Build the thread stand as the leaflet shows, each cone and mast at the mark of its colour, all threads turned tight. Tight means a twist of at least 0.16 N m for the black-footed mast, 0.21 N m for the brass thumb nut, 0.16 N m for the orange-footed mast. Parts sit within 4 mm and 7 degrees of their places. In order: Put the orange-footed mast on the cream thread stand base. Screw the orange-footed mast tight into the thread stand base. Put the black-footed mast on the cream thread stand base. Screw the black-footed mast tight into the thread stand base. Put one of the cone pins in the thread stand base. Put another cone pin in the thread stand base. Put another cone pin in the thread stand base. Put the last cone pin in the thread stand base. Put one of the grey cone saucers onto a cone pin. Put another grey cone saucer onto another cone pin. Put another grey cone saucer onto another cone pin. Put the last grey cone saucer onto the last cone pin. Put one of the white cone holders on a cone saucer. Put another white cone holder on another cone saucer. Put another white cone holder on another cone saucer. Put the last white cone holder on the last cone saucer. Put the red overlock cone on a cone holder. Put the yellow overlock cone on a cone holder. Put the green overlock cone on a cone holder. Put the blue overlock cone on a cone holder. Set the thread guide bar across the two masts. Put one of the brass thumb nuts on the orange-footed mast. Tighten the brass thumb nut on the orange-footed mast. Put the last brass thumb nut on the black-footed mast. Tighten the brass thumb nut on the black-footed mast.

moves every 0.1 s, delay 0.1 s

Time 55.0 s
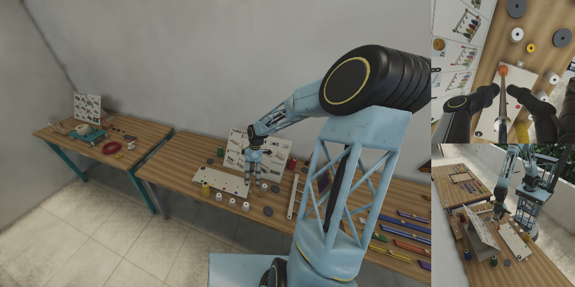C540 R555672398500600500492500400010t500482676i530620661m500515678r470622659e572522316

Rt500501500m500498499
Rt500509496i500503497m500484493r500501499
Rt500519490i500499500m500470483r500497502
Rt500526486i500496503m500461476r500494505
R500499500500502501500i500494504r500492506
R500499500500512501500t500525487i500496503m500462477r500494504
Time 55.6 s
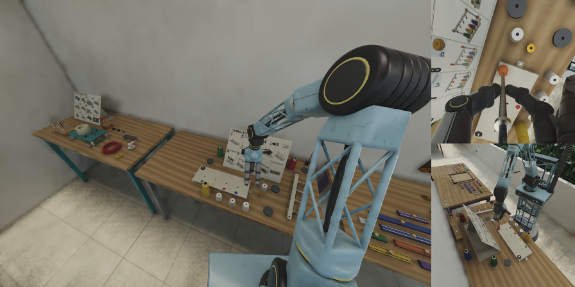C540 R555672398500600500492500400003t500485675i530615665m500512678r470616664e572522316

R500499500500523500500i500498501r500496503
R500499500500535499500i500500499r500499500
R500499500500543500500
R500499500500546500500
R500499500500547500500i500504497r500495503e480497498
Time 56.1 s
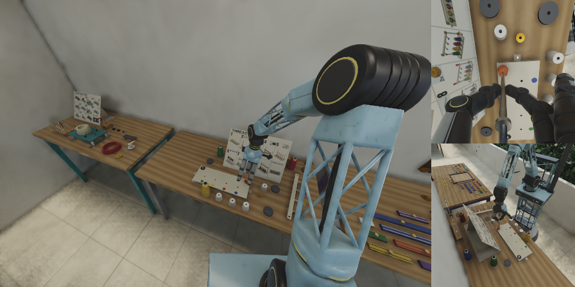C540 R555672398500600500446500416003t500486675i530604673m500512677r470607670e567521316

R500499500500547500500r500492505
R500499499500547500500
R500499499500547500500
R500499499500547499500
R500499500500547499500
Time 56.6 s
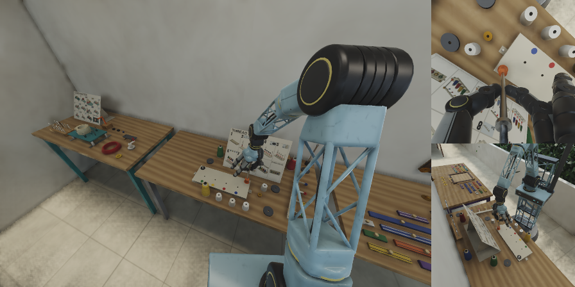C540 R555672398499600500401499490003t500486675i530602674m500512677r470600674e558520316

R500498500500547500500
R500498499500547500500
R499499499500547500500
R499499500500547500500
R500498500500547500500
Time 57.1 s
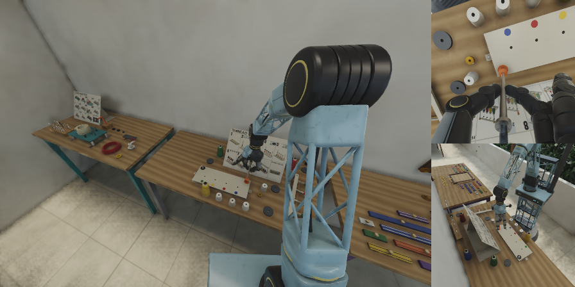C540 R555672398500600501430500571003t500486675i530602674m500512677r470600675e550520316

R499499500499547500500e481501500
R499499500499547500500
R499498500500547500500
R499499500500547500500
R499499500500547500500
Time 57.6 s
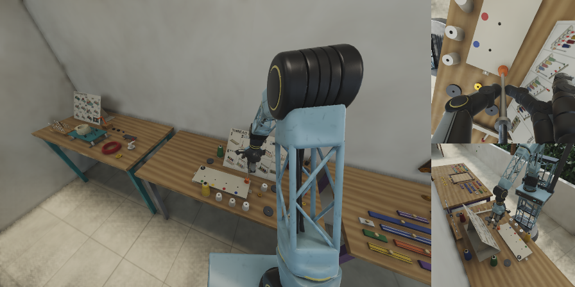C540 R555672398500600500511500599003t500486675i530602674m500512678r470600675e541521316

R499498500500547500500
R499499500500547500500
R499499500500547500500e479504501
R499499500499547500500
R499499500499547501500
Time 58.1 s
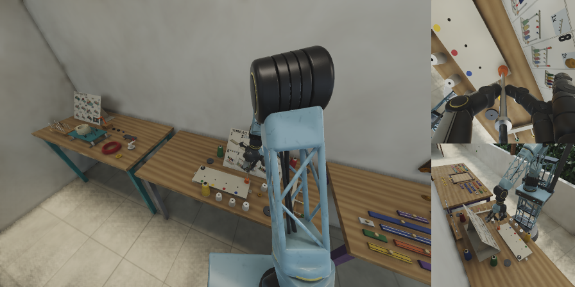C540 R555672398500600501585500553003t500486675i530602674m500512678r470600675e532523317

R499499500500548501500
R499499500500549500500
R499499500500549500500e474509501
R499499500500549500500
R499499500499549500500
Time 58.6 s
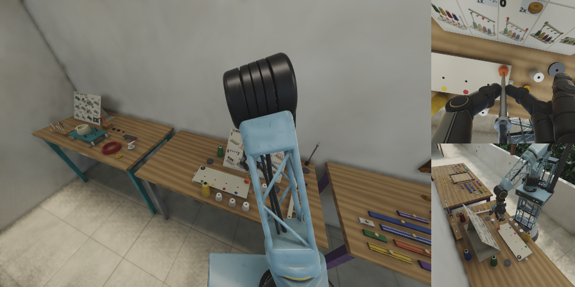C540 R555672397500600501590500457003t500486675i530602674m500512678r470600675e517527318

R500499500499549500500
R500499500500549500500
R500499500500550500500
R501499501500550500500
R501499501500548500500
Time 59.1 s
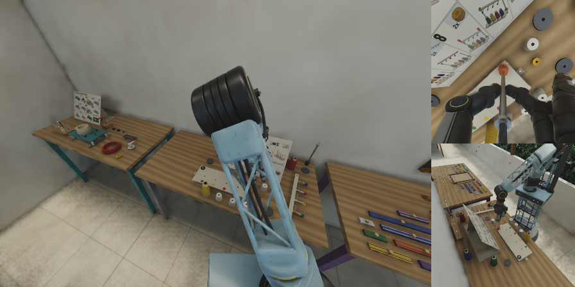C540 R555672398500600500528500404003t500486675i530602674m500512677r470600675e507532319

R502499500500540500500e477515504
R504499500500530500500
R505499499500517500500
hold
hold
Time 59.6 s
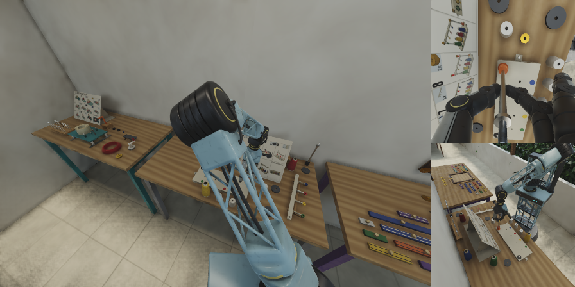C540 R554672398500600501465500406000t500487675i530602674m500510677r470600675e497539320

Rt500519491i500505497m500473485
Rt500506497i500502499m500490496
Rt500499500i500501500m500499500
Ri500499500m500500499
Rm500500499
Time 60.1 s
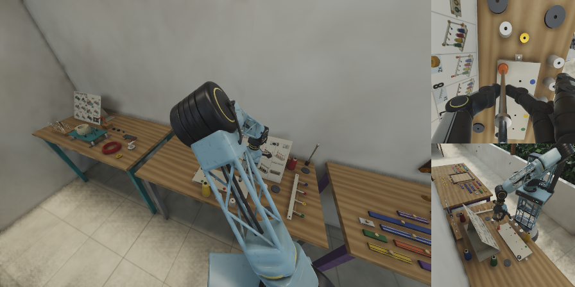C540 R554672398500600501464500407003t500485675i530603674m500511677r470600675e496539320

R502500499t500500499i500498502m500499499
Rt500497499i500501500m500501499r500504497
Rt500493500i500508495m500506500r500511493
Rt500488500i500514490m500512500r500515491
Rt500487501i500514490m500514501r500516489
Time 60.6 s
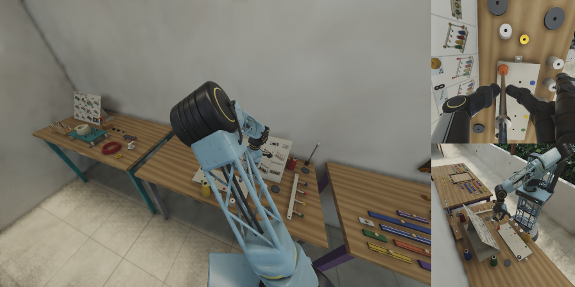C540 R555672398500600501464500407011t500481675i530605673m500515677r470604672e496539320

Rr500513490
Ri500515488r500509492
Ri500509492r500506495
Ri500505495
R500500500500499500500i500504496r500502498
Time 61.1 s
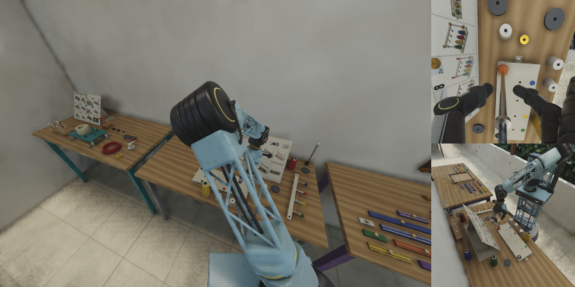C540 R555672398500600500464500407037t500469676i530621661m500529678r470623659e496539320

R500500500500493500500
R501500500500485500500i500505496
R501500500500476500500i500505496
R500500500500470500500i500505496
R500499500500473500500i500502498
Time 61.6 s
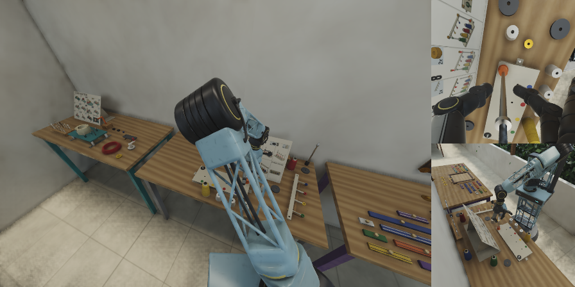C540 R555672398500600500485500401037t500469676i530623659m500529678r470624657e500537320

R500499500500480501500
R501500500498490507500
R503501500495497514500e525502521
R505502501492501521500e523515535
R505502501489502526500e519529547
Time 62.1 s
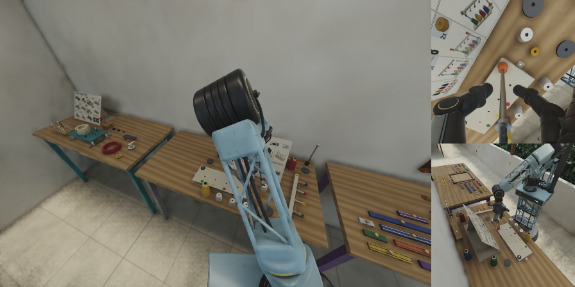C540 R555672398490599496516498401037t500469676i530625657m500529678r470625657e510534323

R505502502489502528500e516540554
R505504503490503527500e517544553
R503511502493503520500e523533541
R502521501496502513500e524523529
R502536499498501507500
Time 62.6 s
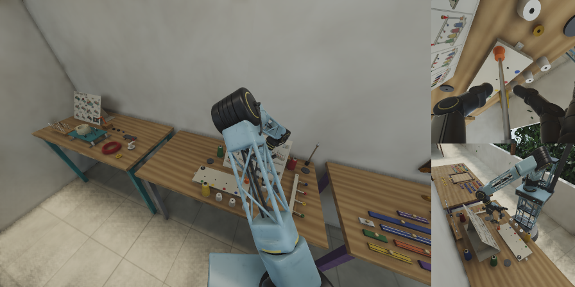C540 R556675398450584481516487402037t500469676i530625657m500529678r470625657e519551347

R501547500
R500545501
R500534500e500522515
R500524499
R500516499
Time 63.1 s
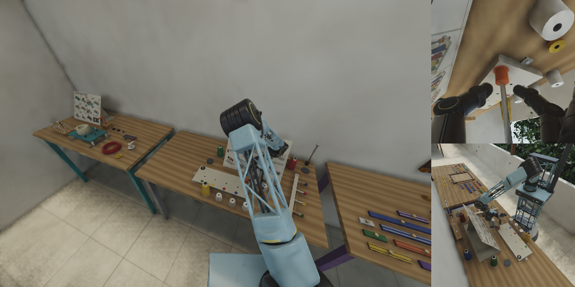C540 R556695398444580479516486402037t500469676i530625657m500529678r470625657e524565359

R500507500
R500502500
hold
hold
R502500499
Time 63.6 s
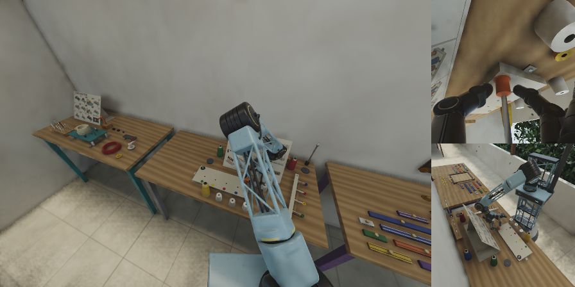C540 R556700398445581480516487402037t500469676i530625657m500529678r470625657e524567361

Rt500502500m500498500
Rt500505500m500495500
R501500500m500495500
Rt500505500m500495500
Rt500505500m500495500
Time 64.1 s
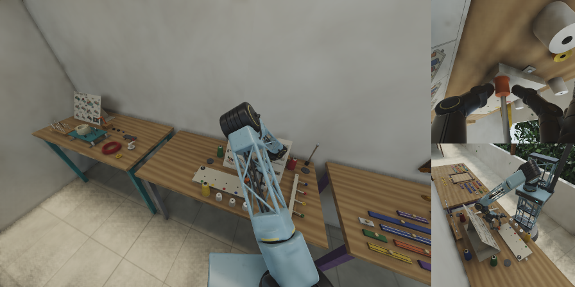C540 R557700398445581480516487402029t500473676i530625657m500525678r470625657e524567361

Rt500500499m500495500
Rt500507498i500498502m500490497r500498502
Rt500517493i500494505m500476489r500495505
Rt500527489i500493506m500463481r500493506
Rt500527488i500492506m500463480r500492506
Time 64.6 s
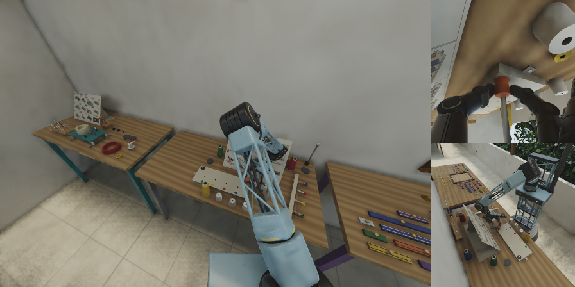C540 R557700398445581480516487402022t500475675i530621660m500520677r470622659e524568361

R500499500500501499500t500527489i500492506m500462480r500492506
R501499499499506499500i500492506r500492506
R501499498499512500500i500492505r500492505
R501499498500518500500i500492505r500492505
R501499497500521500500i500492505r500492505e500491494
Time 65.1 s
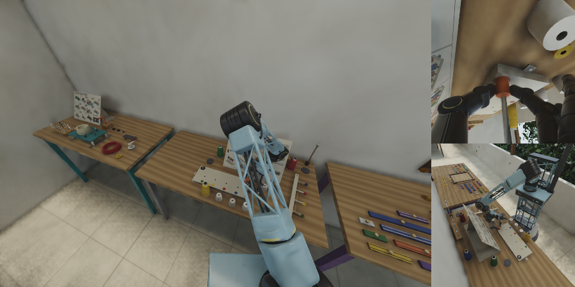C540 R557700397443581486504486401021t500476675i530609669m500520677r470609669e524566360

R500499497500523500500i500492505r500492505
R500499497499524500500i500492504r500492505
R500499497499524500500e497489492
R500500498499522500500
R500500498500518500500t500527488i500496501m500463481r500499500
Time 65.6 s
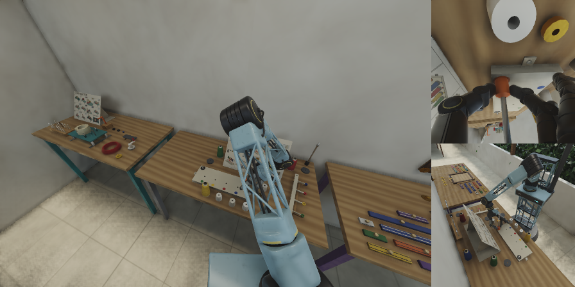C540 R557700397442581511464486408021t500475676i530598675m500520677r470599675e524561356

R499499499500513500500
R498499500499507500500
R499499501499503500500r500498501
hold
hold
Rt500521491m500472487
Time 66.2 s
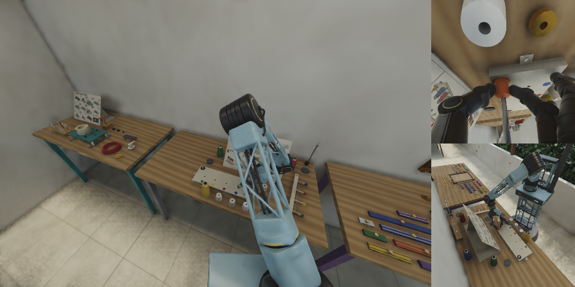C540 R557700396445581519451486414021t500475676i530594676m500519677r470596676e523558354

Rt500507498m500490497
Rt500499500m500500501r500501499
Rm500501500
R498500501t500499500
Rt500499500r500501500
Rt500497500i500502499m500502500r500502499
Rt500494500i500511495m500506500r500510495
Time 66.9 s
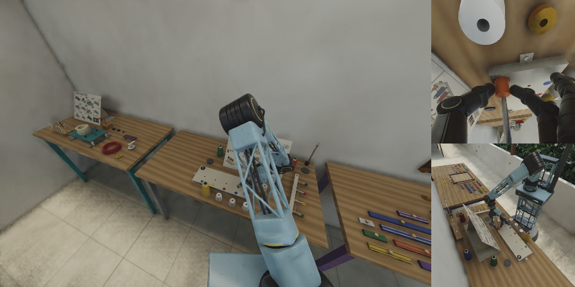C540 R557700397445581519450486415026t500473676i530594676m500522677r470597675e523558354

Rt500494499i500520489m500508500r500517490
Rt500497500m500505501r500518489
R501499500i500515490r500515489
R505492498i500511492r500511491e500497497
R511484496i500510493e503491494
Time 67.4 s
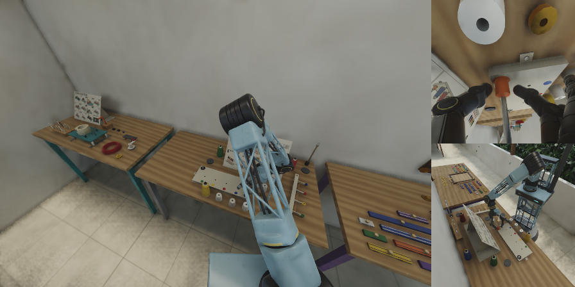C540 R557700397445581519450486415039t500468676i530614665m500530678r470617664e523558354

R516475494i500506495r500505496e507484490
R519469494500498500500t500502500i500503497m500498500e510481487
R515468495500488499500t500505500m500494500e508486490
R508469499500477498500t500505500e504492494
R502470502499468498500t500502500m500499500e500496497
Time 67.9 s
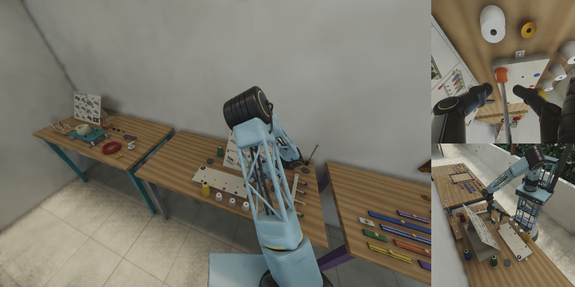C540 R564686394444581516456487411035t500469676i530621661m500527678r470625657e526550349

R499468503499463497500t500507498i500503497m500490497r500498501e498497496
R499466503500461497500t500501500i500505496m500499500r500500499e496496495
R499467503500460497500t500504499i500504496m500494498r500500499e495496495
R502470502500460497500t500499501i500505496m500503501r500502498e494497496
R504473502501461497500i500505496m500503501e494497495
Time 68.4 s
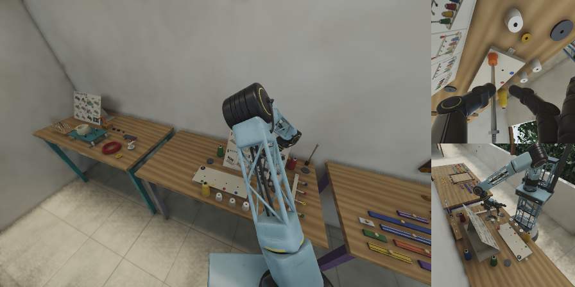C540 R565669394451585480519488403023t500475675i530621660m500521677r470623657e525547345

R508476502502461498500t500499501r500501500e495497495
R512479501502460498500i500503497
R515482501502461498500
R518486500502461498500
R523489500502461498500
